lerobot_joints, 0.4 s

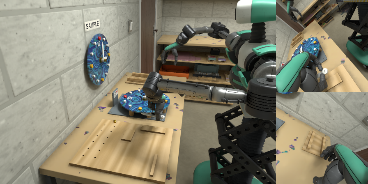R joints 123 66 -100 129 -111 86 -102, 469 -213 156, -1 0 -100, 96 -27 -1, 60, tips 15 9 124, 21 84 126, 4 85 125, -12 85 121, -28 87 109. L joints 117 78 -112 98 129 -75 -77, 445 317 70, 0 0 -100, 0 100 0, 1, tips 18 -35 106, 19 -58 107, 7 -44 67, -9 -40 59, -21 -40 54. Torso joints 217. Base. Camera 349 1050 528, 23 -88 -42, -97 -25 0
{"right_j1.pos": 122.9, "right_j2.pos": 66.1, "right_j3.pos": -100.3, "right_j4.pos": 128.8, "right_j5.pos": -111.0, "right_j6.pos": 85.5, "right_j7.pos": -101.7, "right_grip.pos": 63, "right_thumb_x.pos": 14.9, "right_thumb_y.pos": 9.1, "right_thumb_z.pos": 124.2, "right_index_x.pos": 20.6, "right_index_y.pos": 84.2, "right_index_z.pos": 125.8, "right_middle_x.pos": 3.8, "right_middle_y.pos": 84.6, "right_middle_z.pos": 125.5, "right_ring_x.pos": -12.4, "right_ring_y.pos": 85.1, "right_ring_z.pos": 121.3, "right_little_x.pos": -27.7, "right_little_y.pos": 87.0, "right_little_z.pos": 109.3, "left_j1.pos": 117.4, "left_j2.pos": 77.8, "left_j3.pos": -112.2, "left_j4.pos": 98.0, "left_j5.pos": 129.1, "left_j6.pos": -74.9, "left_j7.pos": -77.0, "left_grip.pos": 1, "left_thumb_x.pos": 17.6, "left_thumb_y.pos": -34.8, "left_thumb_z.pos": 106.4, "left_index_x.pos": 18.9, "left_index_y.pos": -57.5, "left_index_z.pos": 107.4, "left_middle_x.pos": 6.7, "left_middle_y.pos": -43.6, "left_middle_z.pos": 67.3, "left_ring_x.pos": -9.4, "left_ring_y.pos": -39.7, "left_ring_z.pos": 59.0, "left_little_x.pos": -21.2, "left_little_y.pos": -40.1, "left_little_z.pos": 53.5, "t1.pos": 217.1, "forward.pos": 0.0, "left.pos": 0.0, "turn_left.pos": 0.0}

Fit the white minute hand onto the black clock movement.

{"right_j1.pos": 123.0, "right_j2.pos": 66.1, "right_j3.pos": -100.2, "right_j4.pos": 128.9, "right_j5.pos": -110.8, "right_j6.pos": 85.7, "right_j7.pos": -101.8, "right_grip.pos": 62, "right_thumb_x.pos": 14.9, "right_thumb_y.pos": 9.0, "right_thumb_z.pos": 124.3, "right_index_x.pos": 20.5, "right_index_y.pos": 84.0, "right_index_z.pos": 125.8, "right_middle_x.pos": 3.9, "right_middle_y.pos": 84.7, "right_middle_z.pos": 125.5, "right_ring_x.pos": -12.8, "right_ring_y.pos": 85.2, "right_ring_z.pos": 121.7, "right_little_x.pos": -27.0, "right_little_y.pos": 87.3, "right_little_z.pos": 109.4, "left_j1.pos": 116.2, "left_j2.pos": 61.1, "left_j3.pos": -111.2, "left_j4.pos": 92.6, "left_j5.pos": 132.3, "left_j6.pos": -67.7, "left_j7.pos": -69.2, "left_grip.pos": 0, "left_thumb_x.pos": 18.0, "left_thumb_y.pos": -41.6, "left_thumb_z.pos": 103.2, "left_index_x.pos": 19.8, "left_index_y.pos": -51.6, "left_index_z.pos": 104.3, "left_middle_x.pos": 6.7, "left_middle_y.pos": -44.6, "left_middle_z.pos": 63.3, "left_ring_x.pos": -10.4, "left_ring_y.pos": -41.5, "left_ring_z.pos": 56.8, "left_little_x.pos": -21.2, "left_little_y.pos": -41.1, "left_little_z.pos": 51.5, "t1.pos": 216.1, "forward.pos": 0.1, "left.pos": -0.1, "turn_left.pos": 0.0}
